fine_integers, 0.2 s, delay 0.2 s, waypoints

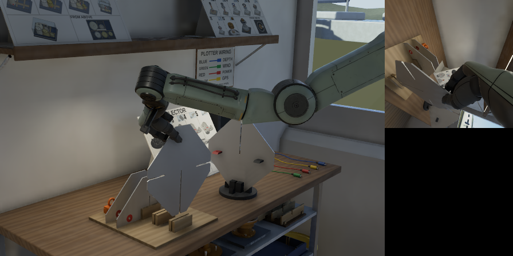R 702 -263 295, -64 -39 -66, 60 -79 -12, 0, tips 19 40 150, 28 55 145, 6 55 142, -13 45 71. Base. Camera 793 1104 651, -10 -97 -23, -99 10 2
70184,-26255,29483,25634,9400,-12042,0,1900,4033,14991,2779,5548,14488,625,5541,14237,-1337,4534,7066,0,0,0

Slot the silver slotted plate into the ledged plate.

69087,-27147,32483,25640,9404,-12025,0,2099,7749,13423,2551,4107,13661,673,4253,13305,-1309,4542,7130,-38,0,-2
